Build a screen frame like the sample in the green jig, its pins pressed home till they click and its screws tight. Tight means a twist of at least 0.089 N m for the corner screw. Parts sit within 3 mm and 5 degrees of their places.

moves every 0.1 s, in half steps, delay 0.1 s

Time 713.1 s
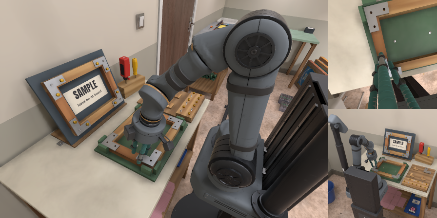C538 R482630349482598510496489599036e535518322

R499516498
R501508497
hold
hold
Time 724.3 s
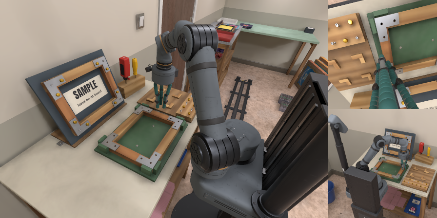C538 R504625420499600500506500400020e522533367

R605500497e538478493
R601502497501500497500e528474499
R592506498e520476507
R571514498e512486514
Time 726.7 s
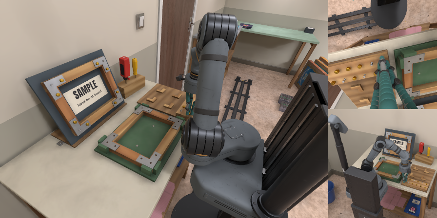C538 R538634420500600501506501400011e533527371

hold
R500484500
R497464499
R489450494
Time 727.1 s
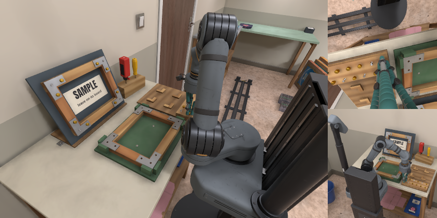C538 R538633420500600501506501400011e533527370

R475444487
R448456474
R425476460
R419494456
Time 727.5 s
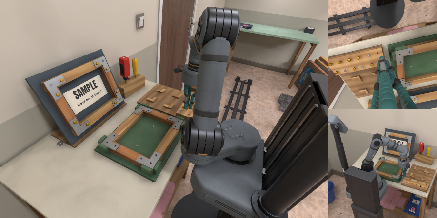C538 R532622417500600501506501400011e531523363

R425506460
R444516469
R466522482
R484522492
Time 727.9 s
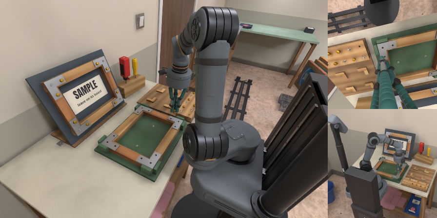C538 R516622408501600501506501400011e526522356

R496514500
R500508500
hold
hold
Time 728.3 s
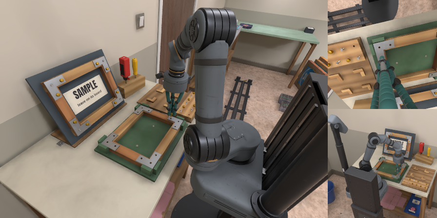C538 R514626407500600501506501400011e526523357

hold
hold
R503504501
R503508501
R503518501
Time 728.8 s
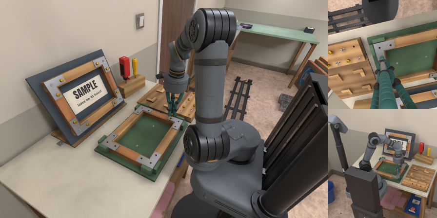C538 R514627407500600501506501400011e526523357

R500526500
R500526500
R500524500
R500522500
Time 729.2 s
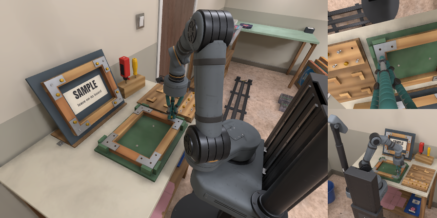C538 R514631407500600501506501400011e525524360

R500526500
hold
hold
R500512500
R500506500497500499510
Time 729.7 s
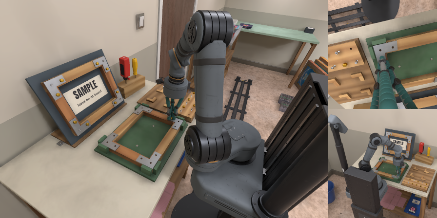C538 R514633407499600501506501400011e525524360

R500506500497500499508
hold
hold
R502502499
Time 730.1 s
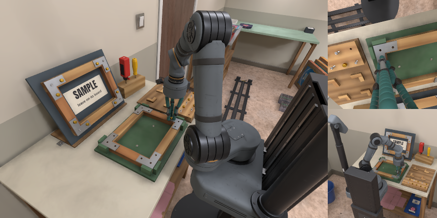C538 R514633407500600500506500400018e525525361

R503488501
R506470508
R519462531
R538468554
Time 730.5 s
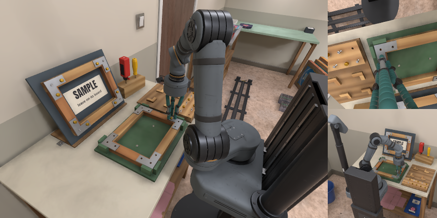C538 R515630408500600500506500400019e525524360

R550480572500498500500e513512547
R552492578
R552500572
R546506568
